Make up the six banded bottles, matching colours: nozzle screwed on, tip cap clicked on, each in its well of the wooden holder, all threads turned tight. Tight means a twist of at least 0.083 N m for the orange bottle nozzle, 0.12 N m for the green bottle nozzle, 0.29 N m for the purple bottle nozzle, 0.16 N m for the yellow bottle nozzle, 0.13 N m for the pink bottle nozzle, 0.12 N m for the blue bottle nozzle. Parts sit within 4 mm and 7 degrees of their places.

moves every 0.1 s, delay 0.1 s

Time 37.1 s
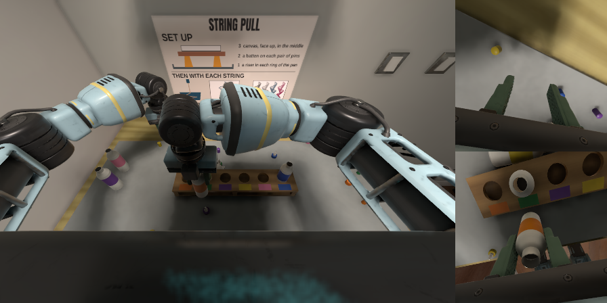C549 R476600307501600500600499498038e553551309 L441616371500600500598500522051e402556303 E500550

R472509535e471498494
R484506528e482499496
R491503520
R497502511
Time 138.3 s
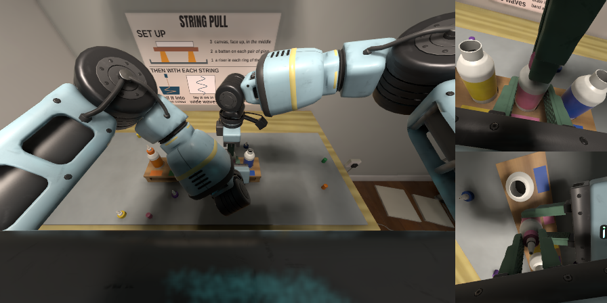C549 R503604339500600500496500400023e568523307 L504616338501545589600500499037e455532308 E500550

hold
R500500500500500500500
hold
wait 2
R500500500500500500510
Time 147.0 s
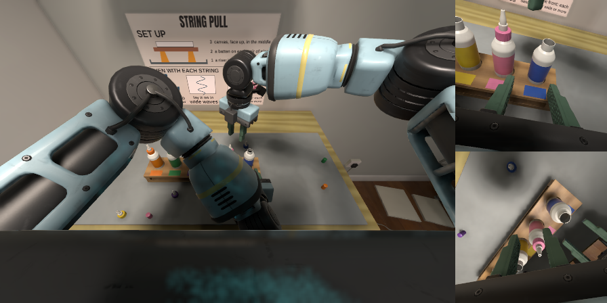C549 R509596348500600500581500442035e572526307 L518612322501546589600500499050e465537305 E500550

R511523519501454500500e500520503 L505500500
R511522519501454501500e500519503
R511523519500455501500e498520503
R511523519500455500500e497521502
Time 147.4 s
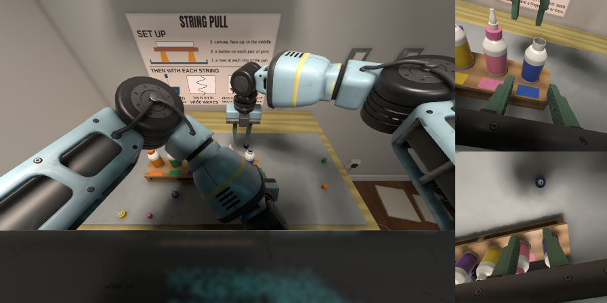C549 R514605356500600500600500506035e573534309 L521612322501546589600500499050e465541306 E500550

R511522519501454500500e495518502
R511524519501454501500e495518501
R511523519501455501500e493518501
R510521518501458501500e492517500
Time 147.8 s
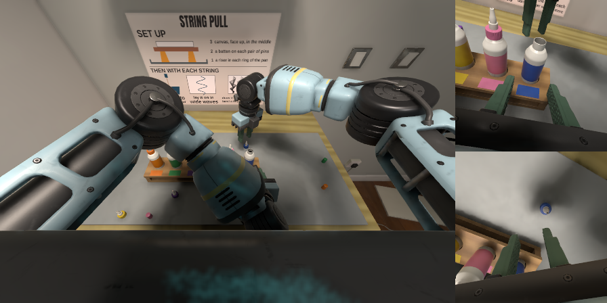C549 R519615365500600499574500568035e571543309 L521612322501546589600500499050e465541306 E500550

R508518515501465500500
R507514511501473500500
R504509507501481500500
R503505504501489500500
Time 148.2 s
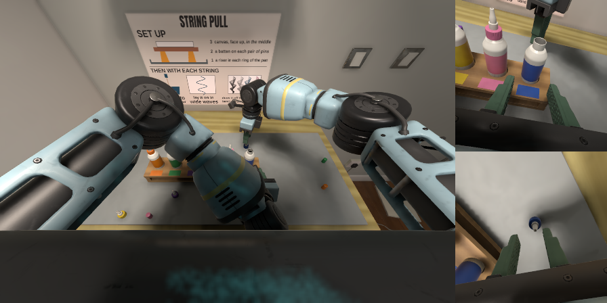C549 R523622370500600500535500594035e567550310 L521612322501546589600500499050e465541306 E500550

hold
hold
hold
R500506501 L500502506
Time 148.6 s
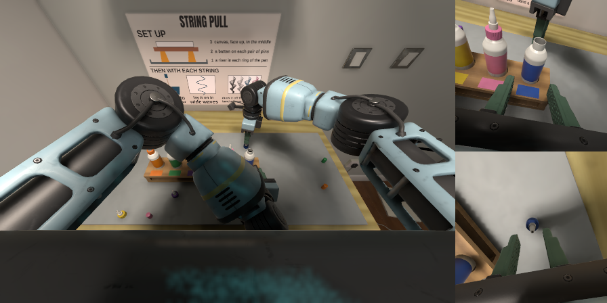C549 R523623371500600500528500596035e567551310 L521612322501546589600500499050e465541306 E500550

R499512502 L500504513
R499519501 L500505521
R499522501 L500506525
R499521500 L500506526
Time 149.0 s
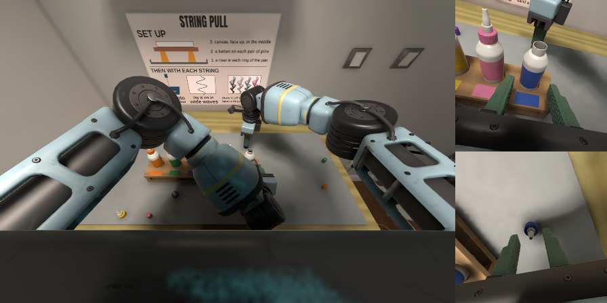C549 R523629371500600500528500596035e565554309 L521614328501546589600500499050e464541306 E500550

R500516500 L500506523
R500509500 L500504516
R500505500500500500496 L500502509500500500496
L500501504
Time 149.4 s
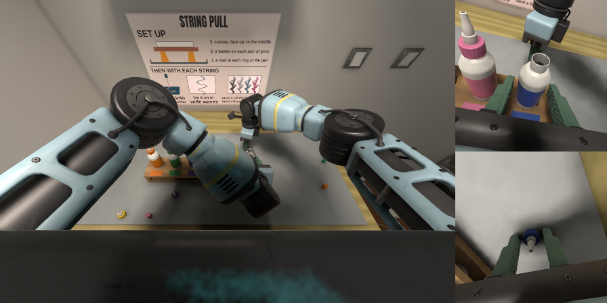C549 R523635371500600500528500596035e563558309 L521616337501546589600500499050e462542307 E500550

R500500500500500500496 L500500502500500500496
R500500500 L500500500500500500496
L500500500500500500496
R500500500500500500496 L500500500500500500496
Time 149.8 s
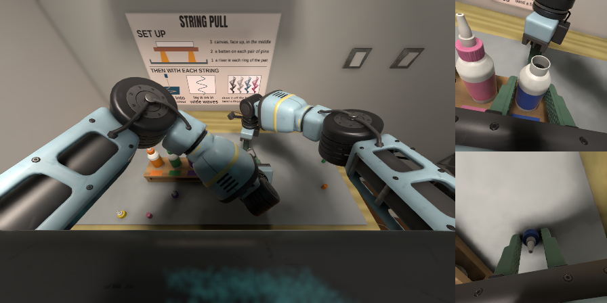C549 R523635371500600500528500596031e563559309 L521616338501546589600500499040e462542307 E500550

L500500500500500500496
R500500500500500500496 L500500500500500500496
hold
R500500500499500500496 L500500500500500500496
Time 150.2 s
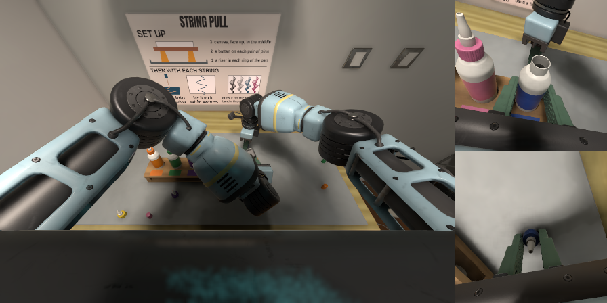C549 R523635371500600500528500596024e563559309 L521616338501546589600500499038e462542307 E500550

L500500500500500500505
R500500500500500500496
R500499499501500500505
R500494498500497500500
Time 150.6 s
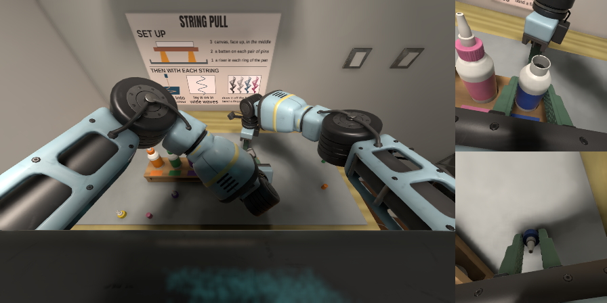C549 R523635371500600500528500596023e562559309 L521616338501546589600500499038e462542307 E500550

R500487497500492500500e507488502
R499482493500482500500e513484502
R500479488500472500500e519483500
R499477484500463501500e521483499
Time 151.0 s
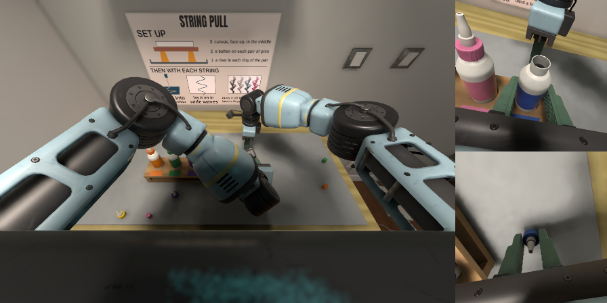C549 R523629369501600500509500600023e566554309 L521616337501546589600500499038e462542307 E500550

R499473482501458501500e521482499
R499474481500456500500e519483498
R499474481500455500500e517484498
R499475481500454500500e516485497
